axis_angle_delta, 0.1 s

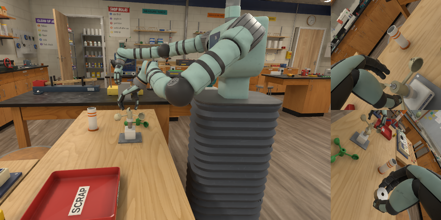R 607 -312 218, 0 0 -100, 21 98 0, 20, tips 13 22 104, 20 55 105, 5 54 105. L 473 65 157, 0 0 -100, -100 0 0, 46, tips 13 -11 104, 20 -70 105, 5 -69 105. Base. Camera 313 925 402, -1 -96 -28, -100 0 2

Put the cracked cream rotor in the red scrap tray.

right position: 0.0 0.0 0.0; rotation: -0.31 0.42 0.85 0.1; gripper: 0.5; thumb: 0.0 0.7 -0.1; index: -0.1 -0.4 -0.1; middle: 0.0 -0.4 -0.1
left position: 0.1 -0.1 -1.6; rotation: -0.92 -0.37 0.12 0.2; gripper: 3.8; thumb: 0.0 -0.4 0.0; index: 0.0 0.4 0.0; middle: 0.0 0.5 0.0
base: 0.0 0.0 0.0
